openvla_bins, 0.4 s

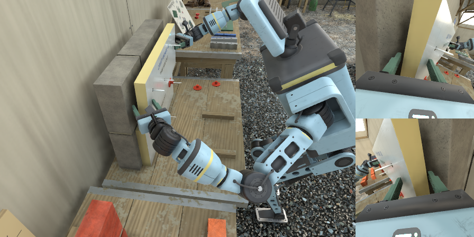R -36 -408 1285, -71 49 -51, -70 -45 55, 68. L -125 -48 868, -44 -58 69, 90 -31 31, 68. Base. Camera 862, -4 -76 -65

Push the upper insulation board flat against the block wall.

130 133 133 128 135 136 158 129 135 132 128 120 121 157 128 128 128
